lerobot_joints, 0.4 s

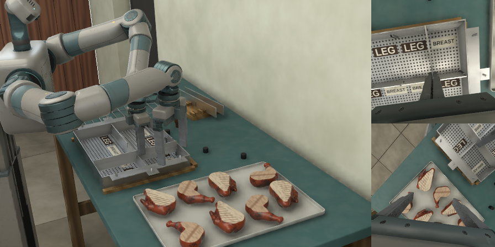R joints 114 65 -106 102 -79 94 -110, 561 -452 199, 0 0 -100, 56 83 0, 128. L joints 109 -8 -115 101 -75 61 119, 457 -149 60, 0 0 -100, 32 -95 0, 2. Torso joints 770. Base. Camera 491 -1890 929, 7 91 -40, 99 -10 -5
{"right_j1.pos": 114.3, "right_j2.pos": 65.4, "right_j3.pos": -106.3, "right_j4.pos": 101.7, "right_j5.pos": -79.4, "right_j6.pos": 93.7, "right_j7.pos": -110.5, "right_grip.pos": 100, "left_j1.pos": 108.8, "left_j2.pos": -7.7, "left_j3.pos": -114.8, "left_j4.pos": 100.5, "left_j5.pos": -74.7, "left_j6.pos": 60.7, "left_j7.pos": 118.8, "left_grip.pos": 2, "t1.pos": 769.8, "forward.pos": 0.0, "left.pos": 0.0, "turn_left.pos": 0.0}

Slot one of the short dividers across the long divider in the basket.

{"right_j1.pos": 114.3, "right_j2.pos": 65.5, "right_j3.pos": -106.3, "right_j4.pos": 101.7, "right_j5.pos": -79.4, "right_j6.pos": 93.7, "right_j7.pos": -110.5, "right_grip.pos": 100, "left_j1.pos": 107.4, "left_j2.pos": -7.9, "left_j3.pos": -116.2, "left_j4.pos": 100.7, "left_j5.pos": -76.4, "left_j6.pos": 59.4, "left_j7.pos": 119.6, "left_grip.pos": 0, "t1.pos": 769.8, "forward.pos": -0.2, "left.pos": 0.0, "turn_left.pos": 0.0}
